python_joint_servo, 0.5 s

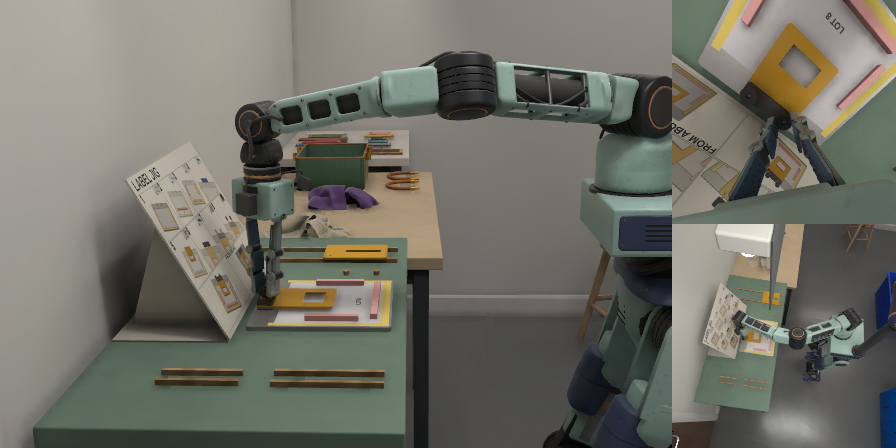R joints -37 80 -71 62 -108 -78 104, 670 89 54, 1 0 -100, -81 58 -1, 23. Torso joints 419. Base. Camera 424 1607 514, 8 -97 -23, -100 -7 -2
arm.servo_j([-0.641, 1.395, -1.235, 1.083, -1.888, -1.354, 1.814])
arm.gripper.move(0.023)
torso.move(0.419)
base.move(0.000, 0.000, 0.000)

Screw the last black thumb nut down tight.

arm.servo_j([-0.643, 1.401, -1.246, 1.082, -1.879, -1.360, 2.000])
arm.gripper.move(0.000)
